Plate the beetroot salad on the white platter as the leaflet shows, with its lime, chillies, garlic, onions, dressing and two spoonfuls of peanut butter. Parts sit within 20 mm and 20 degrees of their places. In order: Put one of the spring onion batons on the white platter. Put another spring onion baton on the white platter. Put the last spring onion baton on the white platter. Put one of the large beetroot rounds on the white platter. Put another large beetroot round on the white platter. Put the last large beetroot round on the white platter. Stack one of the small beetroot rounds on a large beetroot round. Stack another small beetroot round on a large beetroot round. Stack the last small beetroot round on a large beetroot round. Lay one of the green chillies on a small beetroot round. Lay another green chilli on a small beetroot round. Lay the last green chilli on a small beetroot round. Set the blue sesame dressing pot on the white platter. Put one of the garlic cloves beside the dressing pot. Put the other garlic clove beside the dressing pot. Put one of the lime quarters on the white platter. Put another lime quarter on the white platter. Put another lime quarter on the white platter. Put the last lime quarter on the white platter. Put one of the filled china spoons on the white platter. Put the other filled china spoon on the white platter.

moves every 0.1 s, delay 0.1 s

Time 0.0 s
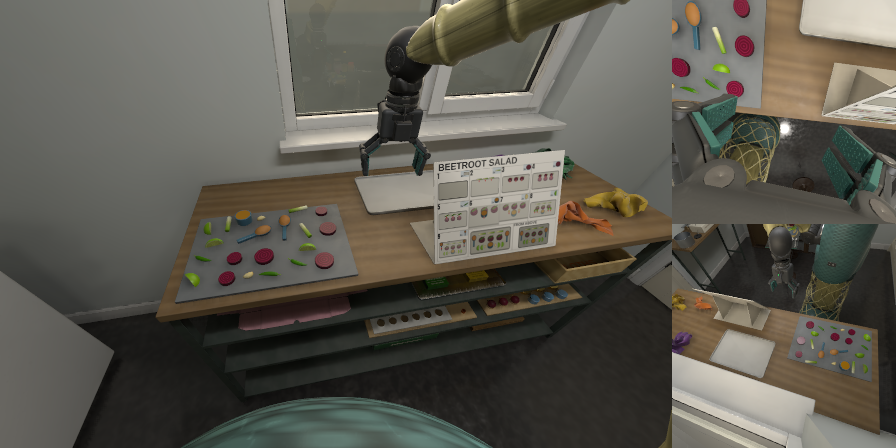C542 R534578387500600501600500501112e606475301 E499542

hold
R500498500
R500495500e500495500
R499489500e500489500
R499484499e500483501
R500480499e500480500
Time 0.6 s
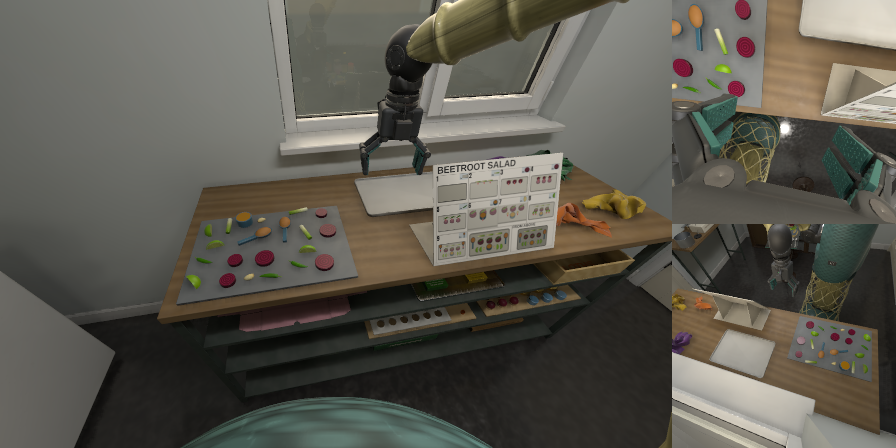C542 R534578387499600501600501501112e606476301 E499542

R500476500e500478499
R500473500e500478498
R499475500e500478499
R499479500e500479500
R500480500e499479500
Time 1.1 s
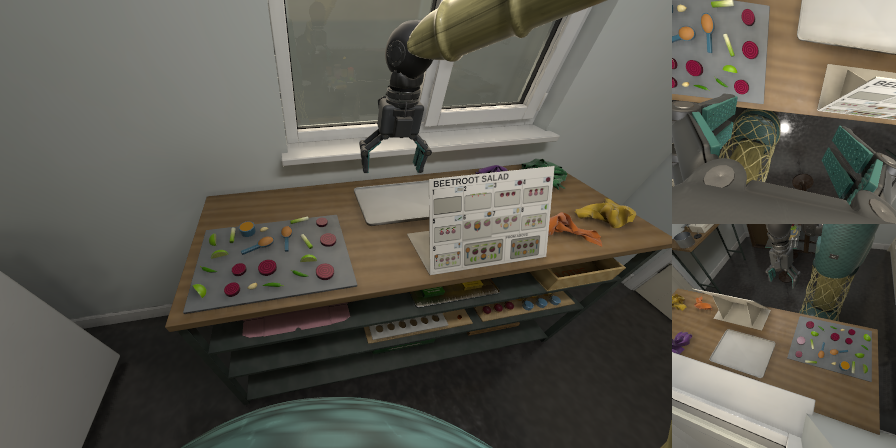C542 R534576387499600501600501501112e606475300 E499542

R500480500e500480500
R499480500e500480500
R499481500e500480501
R500480500e500480500
R500479500e500480499
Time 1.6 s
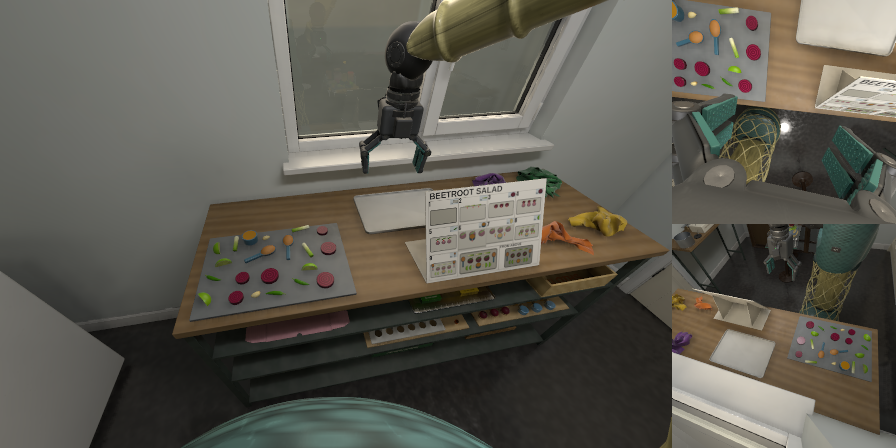C542 R534577387500600501600500501112e606475300 E499542

R500480499e500481500
R499480499e500480500
R499480500e500480500
R500480500e500480500
R500481500e500480501
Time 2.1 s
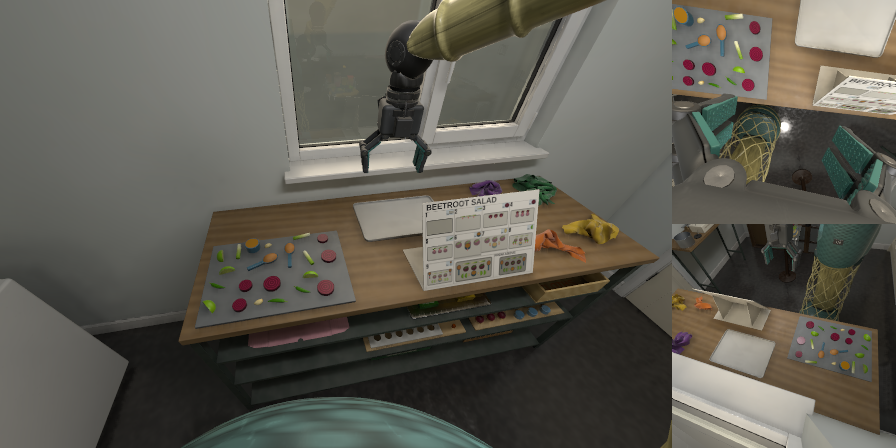C542 R534576387500600501600500501112e606475300 E499542

R500480500e500479501
R499479500e500479500
R499479500e500479500
R499482500e500480501
R500486500e500482502
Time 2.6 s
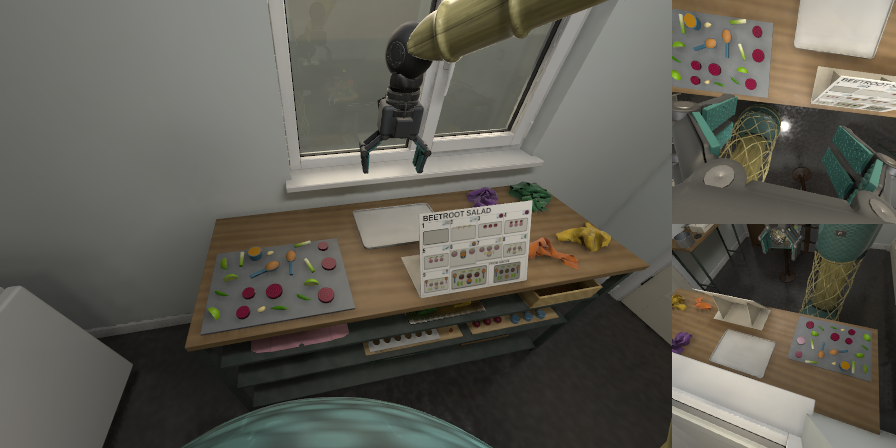C542 R534577387499600501600501501112e606475301 E499542

R500492499e500489502
hold
hold
hold
hold
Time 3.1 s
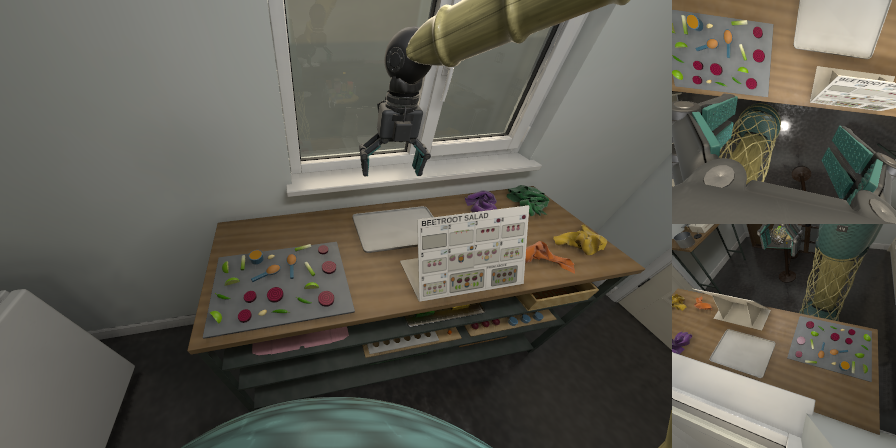C542 R534578387500600501600500501112e606475301 E499542

hold
B502500501
B510500505
B522500511
B535501517
R499503506 B545501523
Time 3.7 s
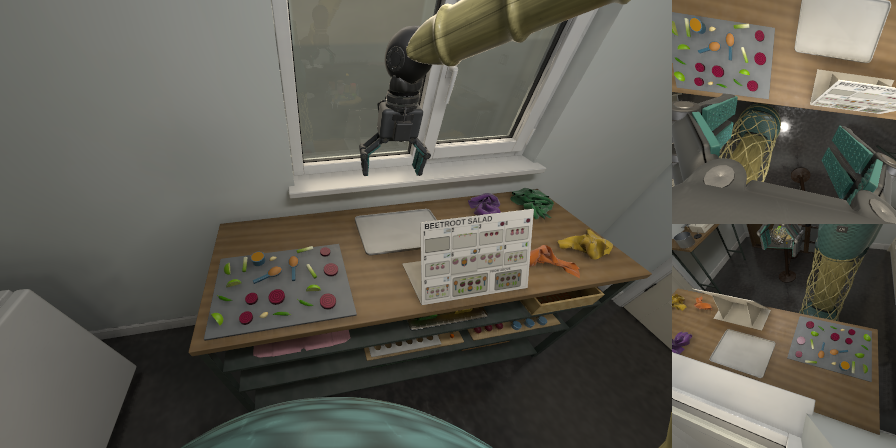C542 R534578387499600501600501501112e606475303 E499542

R498502505 B550501524
B551501525
B548501524
R499499498 B540501520
B529500514
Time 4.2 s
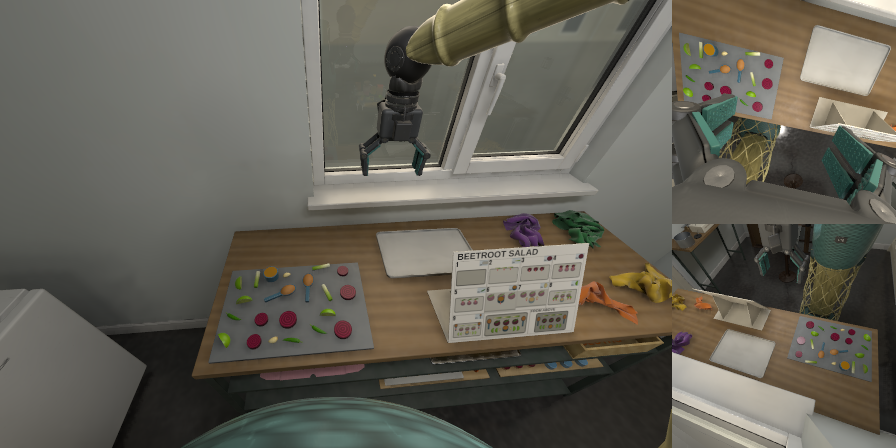C542 R534578387499600501600500501112e606475301 E499542

B516500507
R501497495
hold
hold
hold
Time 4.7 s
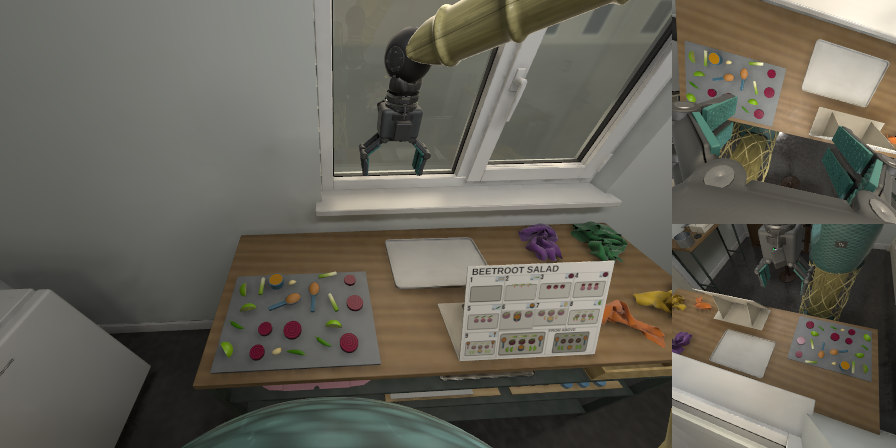C542 R534578387499600501600501501112e606475302 E499542

hold
hold
hold
hold
hold
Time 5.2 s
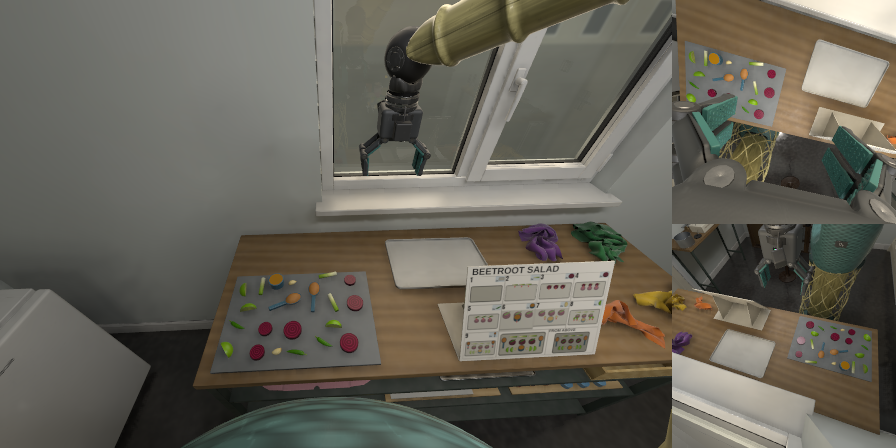C542 R534578387499600501600501501112e606475301 E499542

hold
E489504
E467513
E447522
E443524
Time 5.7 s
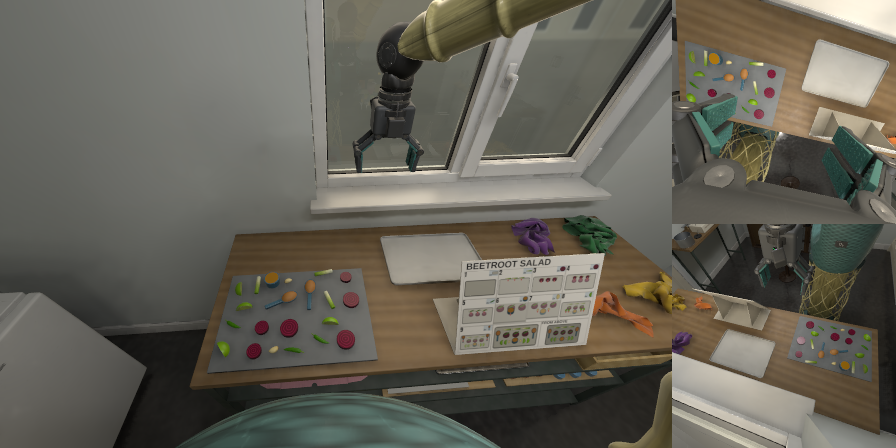C544 R522578389499600501600500509112e600475309 E495544

E459517
hold
hold
hold
hold
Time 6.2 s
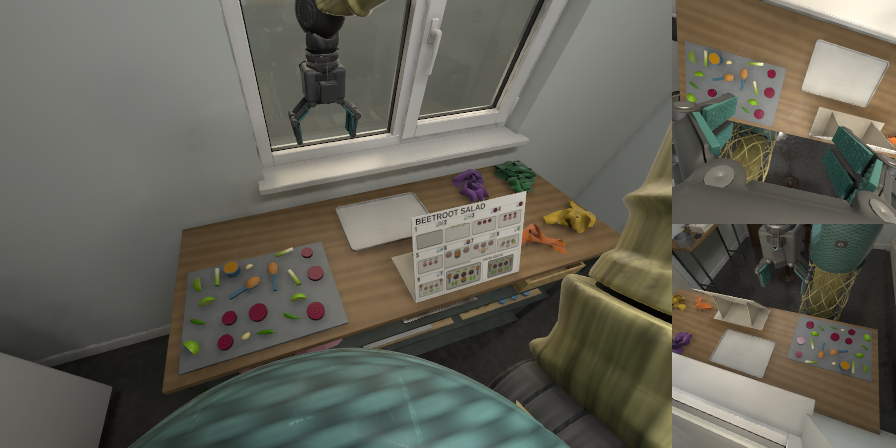C548 R494576391499600501597500526112e585473325 E485548

hold
hold
R498506498500500500484
R495513496500499500473
R493520495
R491526494500498500471
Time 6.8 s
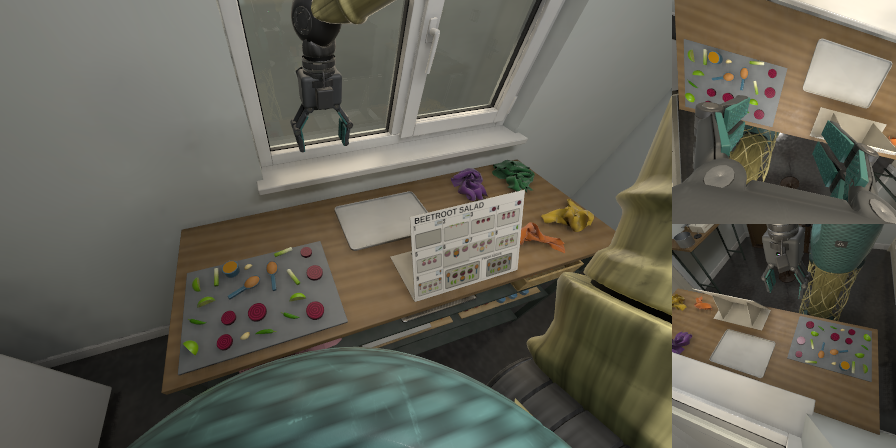C548 R492580390499600500596500527086e583474327 E485548

R488536492500496500500e487508515
R486544489500494500466e484512520
R485549489500493500500e480512521
R484550488500493500486e476513520
R483550487500494500500e473514521
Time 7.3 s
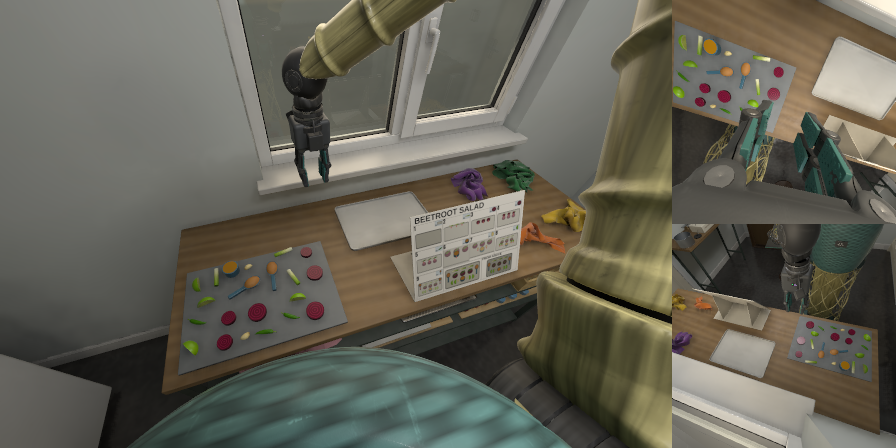C548 R485606384500600500593500537037e572480337 E485548

R484550488500494500500e472516521
R484550488501493501500e470517521
R484550488501493501500e469518520
R485550488500493500500
R485550488500494500500
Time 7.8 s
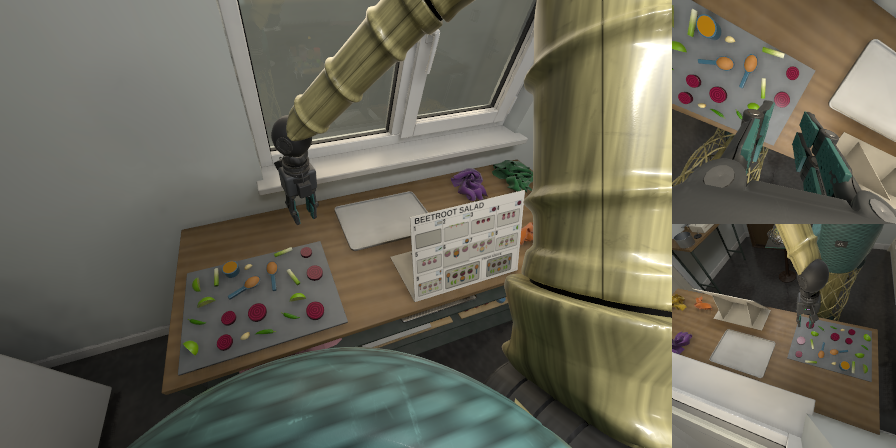C548 R476634378500600500587500549037e554490349 E485548

R484551488500494501500e462523517
R484549488500494501500e463526517
R485547489500494500500e463526515
R486545490501494500500e463525512
R488538492501495500500e468521508
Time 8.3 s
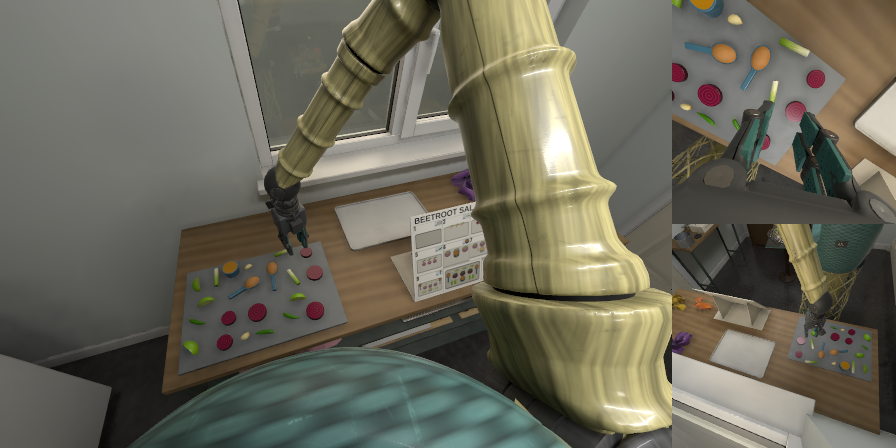C548 R468658372500600500582500557037e537501356 E485548

R490530493500496500500
R493521494500498501500
R495517495
R496513497500499500500
R497509498
